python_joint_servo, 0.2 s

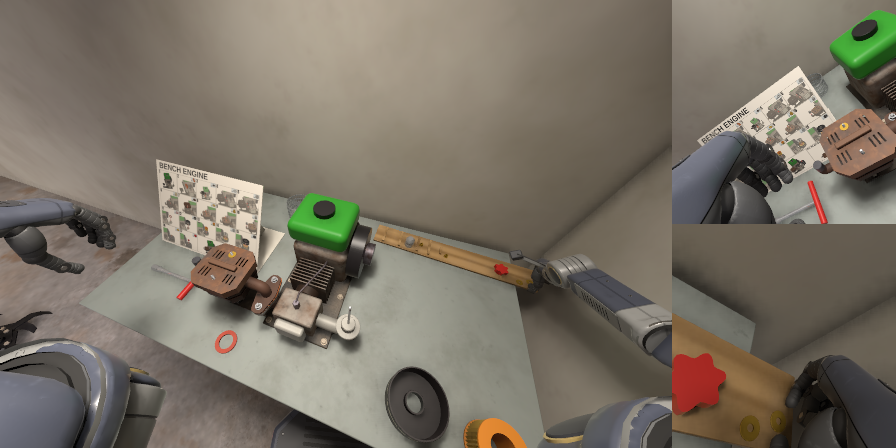R joints 70 73 -111 55 51 -36 46, 515 -597 8, -8 -12 -99, 82 -57 0, 16, tips 17 25 106, 17 69 108, 6 43 74, -10 40 66, -22 39 60. L joints 97 69 -32 110 91 -113 -7, 297 434 363, 0 -1 -100, -99 17 0, 35, tips 15 -22 124, 21 -72 126, 4 -72 125, -13 -73 121, -28 -74 110. Torso joints 551. Base. Head 5 47. Camera 112 6 672, 68 5 -73, 8 -100 0
right.servo_j([1.226, 1.269, -1.932, 0.965, 0.883, -0.634, 0.799])
right.gripper.move(0.016)
right.move_thumb(0.017, 0.025, 0.106)
right.move_index(0.017, 0.069, 0.108)
right.move_middle(0.006, 0.043, 0.074)
right.move_ring(-0.010, 0.040, 0.066)
right.move_little(-0.022, 0.039, 0.060)
left.servo_j([1.694, 1.210, -0.563, 1.915, 1.591, -1.975, -0.117])
left.gripper.move(0.035)
left.move_thumb(0.015, -0.022, 0.124)
left.move_index(0.021, -0.072, 0.126)
left.move_middle(0.004, -0.072, 0.125)
left.move_ring(-0.013, -0.073, 0.121)
left.move_little(-0.028, -0.074, 0.110)
torso.move(0.551)
base.move(0.000, 0.000, 0.000)
head.move(0.080, 0.821)

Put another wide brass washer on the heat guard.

right.servo_j([1.222, 1.258, -1.934, 0.953, 0.874, -0.625, 0.802])
right.move_thumb(0.017, 0.026, 0.106)
right.move_ring(-0.010, 0.040, 0.065)
right.move_little(-0.021, 0.039, 0.060)
left.move_thumb(0.015, -0.021, 0.125)
left.move_little(-0.029, -0.074, 0.109)
